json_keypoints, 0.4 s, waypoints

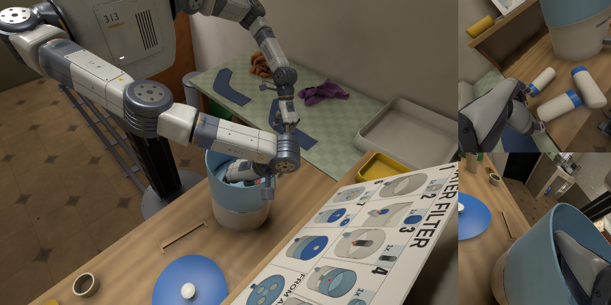R 539 2 164, 0 0 -100, -87 -50 0, 29, tips 16 25 124, 24 69 126, 7 68 125, -10 43 56, -22 42 51. L 417 359 84, -7 -18 -98, -92 39 0, 39, tips 15 -10 124, 15 -84 125, 6 -43 75, -10 -40 66, -21 -39 60. Base. Camera 803 -268 781, -49 44 -75, 68 73 -2
{"right": {"points": [538.8, 2.2, 284.2, 559.9, 14.6, 164.2, 517.3, -9.9, 164.2], "thumb": [15.7, 24.5, 124.3], "index": [24.1, 69.0, 125.6], "middle": [6.7, 68.3, 125.5], "ring": [-10.1, 43.1, 55.7], "little": [-22.0, 42.2, 50.7]}, "left": {"points": [425.5, 380.3, 201.3, 389.7, 370.3, 83.5, 444.1, 347.6, 83.6], "thumb": [15.1, -9.7, 124.3], "index": [15.2, -83.9, 125.3], "middle": [5.8, -43.3, 74.6], "ring": [-9.8, -40.0, 66.1], "little": [-21.2, -38.8, 59.8]}, "base": [0.0, 0.0, 0.000]}

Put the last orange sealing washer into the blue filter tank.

{"right": {"points": [538.6, 2.6, 273.7, 553.5, 11.4, 153.7, 523.5, -5.9, 153.7], "thumb": [15.9, 36.6, 122.0], "index": [22.7, 63.7, 124.4], "middle": [6.4, 62.4, 123.9], "ring": [-10.2, 43.4, 55.6], "little": [-21.5, 41.7, 51.1]}, "left": {"points": [425.4, 380.5, 201.2, 389.6, 370.5, 83.4, 444.2, 347.6, 83.6], "thumb": [15.1, -9.4, 124.3], "index": [15.3, -84.1, 125.3], "middle": [5.8, -43.3, 74.7], "ring": [-9.9, -40.1, 66.2], "little": [-20.6, -38.8, 59.9]}, "base": [0.1, 0.0, 0.000]}
